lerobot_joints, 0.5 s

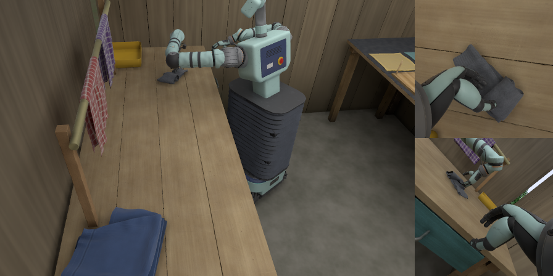R joints 66 63 -59 129 51 -40 49, 473 -34 863, 23 36 -91, 50 76 42, 40, tips 13 13 104, 18 66 105, 4 66 105. L joints 73 67 -53 99 131 -139 31, 487 336 858, -31 74 -60, -22 56 80, 37, tips 13 -15 104, 18 -64 105, 3 -64 105. Torso joints 151. Base. Camera -1019 1435 1893, 55 -52 -66, -66 -75 4
{"right_j1.pos": 65.5, "right_j2.pos": 62.9, "right_j3.pos": -59.3, "right_j4.pos": 128.7, "right_j5.pos": 50.8, "right_j6.pos": -40.1, "right_j7.pos": 49.2, "right_grip.pos": 50, "right_thumb_x.pos": 13.1, "right_thumb_y.pos": 13.0, "right_thumb_z.pos": 104.2, "right_index_x.pos": 17.5, "right_index_y.pos": 65.8, "right_index_z.pos": 105.2, "right_middle_x.pos": 3.5, "right_middle_y.pos": 65.8, "right_middle_z.pos": 105.5, "left_j1.pos": 73.1, "left_j2.pos": 66.7, "left_j3.pos": -52.7, "left_j4.pos": 99.2, "left_j5.pos": 131.4, "left_j6.pos": -138.6, "left_j7.pos": 31.0, "left_grip.pos": 45, "left_thumb_x.pos": 12.7, "left_thumb_y.pos": -14.8, "left_thumb_z.pos": 104.4, "left_index_x.pos": 17.6, "left_index_y.pos": -63.6, "left_index_z.pos": 105.0, "left_middle_x.pos": 3.3, "left_middle_y.pos": -64.3, "left_middle_z.pos": 104.7, "t1.pos": 150.6, "forward.pos": 0.0, "left.pos": 0.0, "turn_left.pos": 0.0}

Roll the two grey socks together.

{"right_j1.pos": 65.5, "right_j2.pos": 62.9, "right_j3.pos": -59.4, "right_j4.pos": 128.7, "right_j5.pos": 50.8, "right_j6.pos": -40.1, "right_j7.pos": 49.2, "right_grip.pos": 50, "right_thumb_x.pos": 13.1, "right_thumb_y.pos": 12.0, "right_thumb_z.pos": 104.6, "right_index_x.pos": 17.6, "right_index_y.pos": 66.1, "right_index_z.pos": 105.1, "right_middle_x.pos": 3.5, "right_middle_y.pos": 65.7, "right_middle_z.pos": 105.5, "left_j1.pos": 62.4, "left_j2.pos": 71.9, "left_j3.pos": -35.1, "left_j4.pos": 103.0, "left_j5.pos": 129.3, "left_j6.pos": -125.7, "left_j7.pos": 16.6, "left_grip.pos": 45, "left_thumb_x.pos": 12.8, "left_thumb_y.pos": -14.1, "left_thumb_z.pos": 104.2, "left_index_x.pos": 17.8, "left_index_y.pos": -63.9, "left_index_z.pos": 104.8, "left_middle_x.pos": 3.2, "left_middle_y.pos": -64.3, "left_middle_z.pos": 104.7, "t1.pos": 150.6, "forward.pos": 0.0, "left.pos": 0.0, "turn_left.pos": 0.0}
